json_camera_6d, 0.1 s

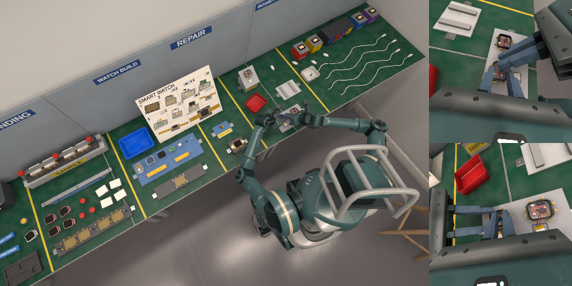R 414 -158 1395, -49 -22 84, 83 -41 38, 11. L 386 -145 1396, 67 -14 73, 50 81 -30, 28. Base. Camera 2159, -2 -34 -94
{"right": {"position": [0.414, -0.158, 1.395], "rotation": [-0.269, -0.884, -0.382, 0.829, -0.415, 0.376], "gripper": 0.011}, "left": {"position": [0.386, -0.145, 1.396], "rotation": [0.549, -0.563, -0.618, 0.499, 0.814, -0.298], "gripper": 0.028}, "base": [0.000, 0.000, 0.000]}

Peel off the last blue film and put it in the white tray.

{"right": {"position": [0.414, -0.159, 1.396], "rotation": [-0.269, -0.884, -0.382, 0.829, -0.414, 0.376], "gripper": 0.000}, "left": {"position": [0.384, -0.143, 1.401], "rotation": [0.555, -0.565, -0.610, 0.500, 0.813, -0.298], "gripper": 0.028}, "base": [0.000, 0.000, 0.000]}
